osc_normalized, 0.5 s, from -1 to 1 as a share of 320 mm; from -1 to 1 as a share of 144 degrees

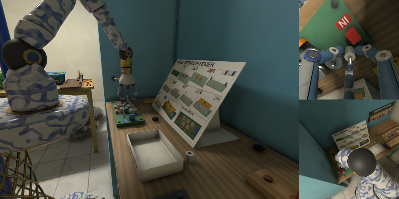R 422 191 43, 1 0 -100, 94 35 1, 27, tips 0 -22 146, 19 11 146, -19 10 146. Base. Camera 285 -586 280, 31 90 -29, 95 -32 1

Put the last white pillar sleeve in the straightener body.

[0.019, -0.121, 0.210, 0.000, 0.000, 0.000, 0.52, 0.000, -0.009, 0.000, 0.010, 0.006, 0.000, -0.009, 0.008, 0.000, 0.000, 0.000, 0.000]
